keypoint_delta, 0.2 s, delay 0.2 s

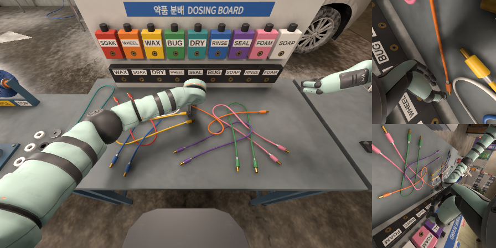R 343 250 319, 1 59 80, -95 27 -19, 0, tips 15 31 90, 16 47 91, 5 36 62. L -24 453 492, -69 58 44, -68 -28 -68, 24, tips 13 -11 105, 16 -48 92, 3 -48 104. Base. Head 0 45. Camera 1327, 0 81 58, 100 0 0

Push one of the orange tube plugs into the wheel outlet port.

R500500500504499501496501499t499500500i500500500m499500500 L498520510493493494497495502t500500499i500499500m500499501 B500500500
